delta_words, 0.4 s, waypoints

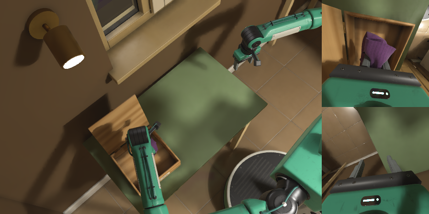R 301 1287 776, -1 100 -1, -89 -1 -45, 70. L -150 1289 359, 1 100 0, 61 -1 -80, 25. Camera 1422, -6 91 40, 100 7 0

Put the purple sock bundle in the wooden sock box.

R right 0 L left 12 near 10 tipaway 0 close 1
